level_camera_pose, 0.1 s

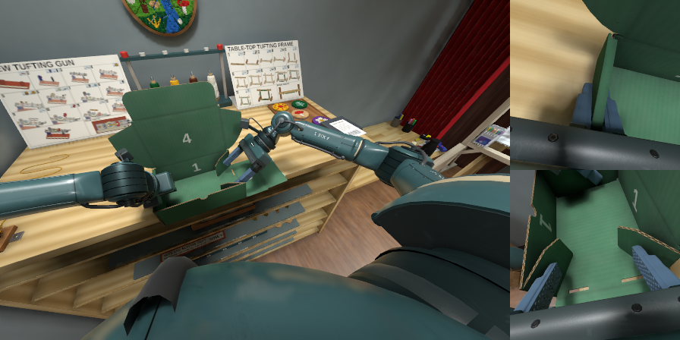R -71 380 368, -73 61 -32, -38 2 92, 93. L -279 402 308, -23 82 53, 91 -1 41, 9. Base. Camera 428, 0 71 70, 100 0 0
R482595342427561468462502592093 L430600327477582553591499541009 B500500500

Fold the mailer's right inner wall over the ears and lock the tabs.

R488595345427561468462502592075 L430602328477582553591499541008
